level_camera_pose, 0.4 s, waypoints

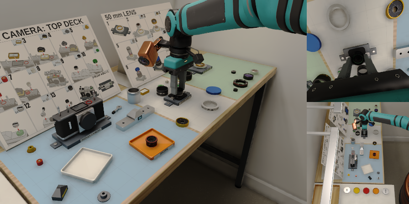R 84 378 762, 0 100 -1, -65 0 -76, 36. Camera 419, 0 49 87, 100 1 0
R521595440500600499435500424036

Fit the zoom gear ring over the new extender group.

R521596440500600499435500424026
